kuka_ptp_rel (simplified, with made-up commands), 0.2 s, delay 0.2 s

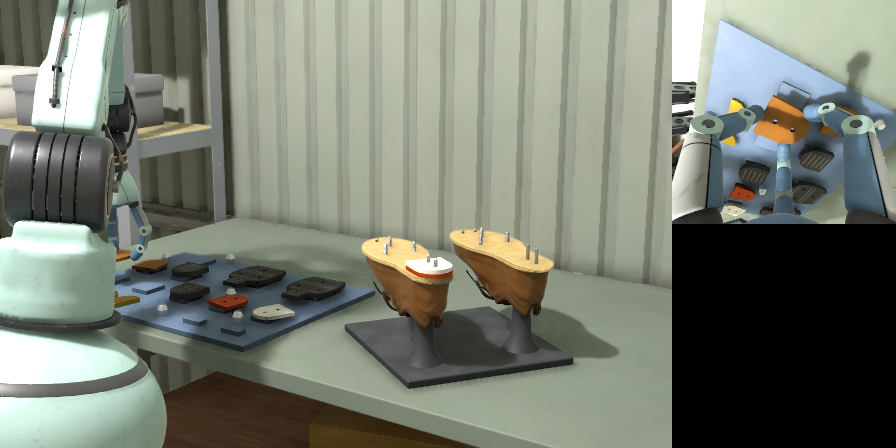R joints -44 33 99 -11 40 56, 349 362 850, 1 1 -100, 100 -8 1, 51, tips 0 -34 146, 30 17 146, -29 16 146. Torso joints 232. Base. Camera -780 -982 1295, 78 59 -23, 60 -80 -1

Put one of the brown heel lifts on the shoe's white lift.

PTP_REL {A1 3.40, A2 -5.12, A3 5.50, A4 0.70, A5 -0.93, A6 2.04}
GRIP(37.0)
